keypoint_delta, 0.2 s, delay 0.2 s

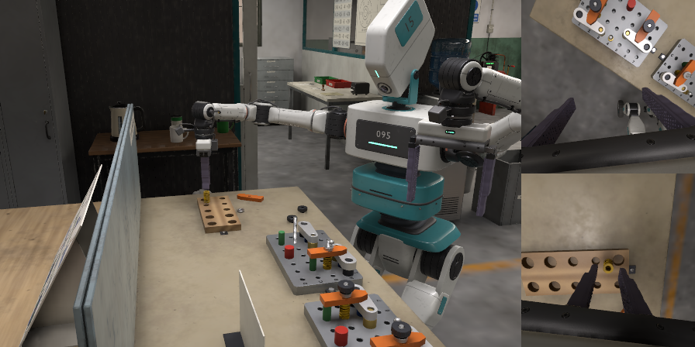R -194 534 1575, 0 100 0, -4 0 100, 40. L 379 350 910, 0 100 0, -81 0 58, 128. Base. Camera 1476, 0 30 95, 100 0 0

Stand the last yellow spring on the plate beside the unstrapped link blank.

R500529500500500499500500499 L500500500 B500500500
